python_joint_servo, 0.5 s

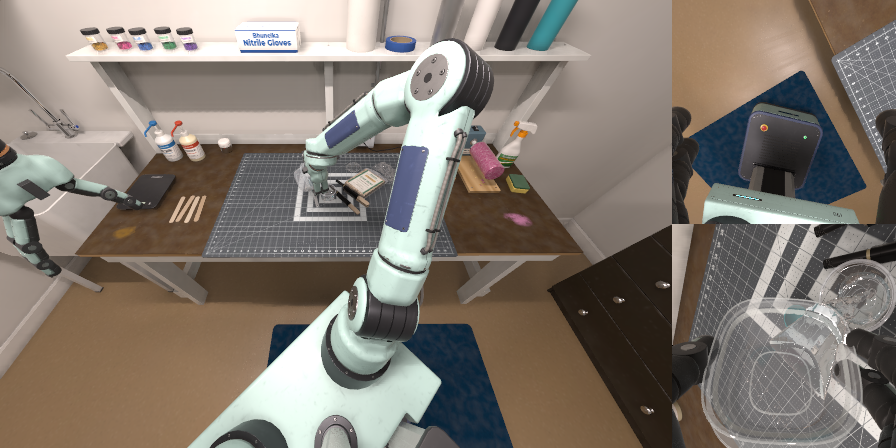R joints 47 15 30 123 -105 29 -109, 587 -488 912, 54 -27 -80, -77 23 -60, 105, tips 0 -67 177, 15 63 178, -15 58 178. L joints -32 29 -14 74 -44 103 97, 590 112 1119, 0 0 -100, 31 -95 0, 152, tips 0 92 177, 15 -91 178, -15 -91 178. Torso joints 425. Camera 24 -54 1507, 43 -43 -79, -71 -70 0
right.servo_j([0.826, 0.255, 0.531, 2.144, -1.834, 0.510, -1.899])
right.gripper.move(0.105)
right.move_thumb(0.000, -0.067, 0.177)
right.move_index(0.015, 0.063, 0.178)
right.move_middle(-0.015, 0.058, 0.178)
left.servo_j([-0.560, 0.500, -0.242, 1.285, -0.776, 1.802, 1.688])
left.gripper.move(0.152)
left.move_thumb(0.000, 0.092, 0.177)
left.move_index(0.015, -0.091, 0.178)
left.move_middle(-0.015, -0.091, 0.178)
torso.move(0.425)

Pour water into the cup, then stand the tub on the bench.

right.servo_j([0.825, 0.253, 0.531, 2.144, -1.830, 0.510, -1.903])
right.gripper.move(0.090)
right.move_thumb(0.000, -0.043, 0.176)
right.move_index(0.015, 0.042, 0.177)
right.move_middle(-0.015, 0.040, 0.177)
